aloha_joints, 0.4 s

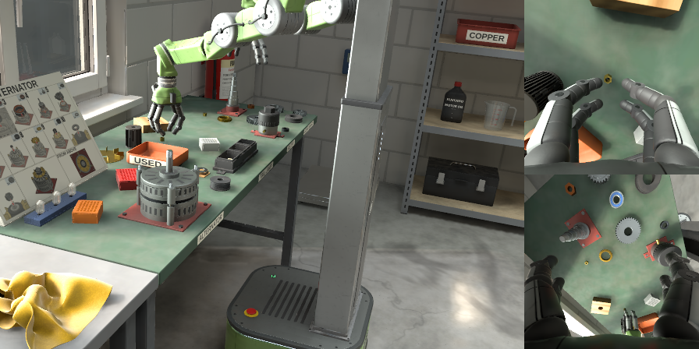R joints 34 -28 86 52 125 142 -61, 398 -413 241, 0 0 -100, -87 49 0, 126, tips 19 -83 141, 18 82 142, -18 83 142, -18 -83 141. L joints -24 15 43 17 26 -89 105, 529 -6 43, 0 0 -100, -58 -81 0, 26, tips 19 22 147, 18 -21 147, -18 -21 147, -18 21 147. Torso joints 784. Base. Camera -297 1672 614, 26 -90 -36, -95 -30 8
[-0.427, 0.263, 0.750, 0.296, 0.455, -1.555, 1.838, 0.21, 0.019, 0.022, 0.147, 0.018, -0.021, 0.147, -0.018, -0.021, 0.147, -0.018, 0.021, 0.147, 0.600, -0.494, 1.505, 0.910, 2.180, 2.477, -1.057, 1.00, 0.019, -0.083, 0.141, 0.018, 0.082, 0.142, -0.018, 0.083, 0.142, -0.018, -0.083, 0.141, 0.784, 0.000, 0.000, 0.000]

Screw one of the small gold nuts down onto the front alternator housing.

[-0.414, 0.293, 0.686, 0.291, 0.439, -1.507, 1.789, 0.21, 0.019, 0.021, 0.147, 0.018, -0.021, 0.147, -0.018, -0.021, 0.147, -0.018, 0.022, 0.147, 0.600, -0.493, 1.505, 0.909, 2.180, 2.477, -1.057, 1.00, 0.019, -0.083, 0.141, 0.018, 0.083, 0.142, -0.018, 0.083, 0.142, -0.018, -0.084, 0.141, 0.784, 0.000, 0.000, 0.000]
